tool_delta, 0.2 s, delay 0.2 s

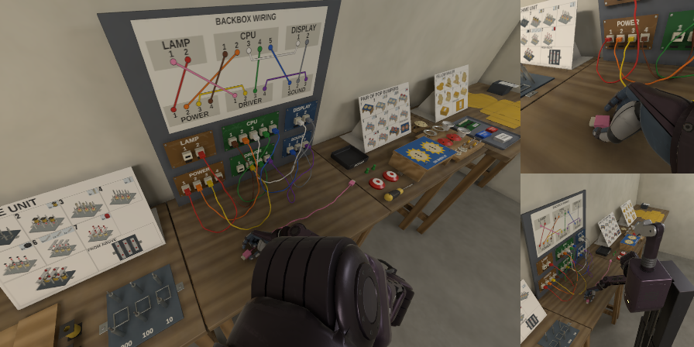R -43 698 349, -59 72 -38, -56 -2 83, 21, tips 13 16 104, 13 62 105, 5 37 62, -8 34 56, -18 33 50. Base. Head -65 43. Camera 1578, 0 68 73, 100 0 0

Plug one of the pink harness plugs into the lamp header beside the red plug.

R499500460500505500501t500500500i500500500m500500500l500500499 B500500500
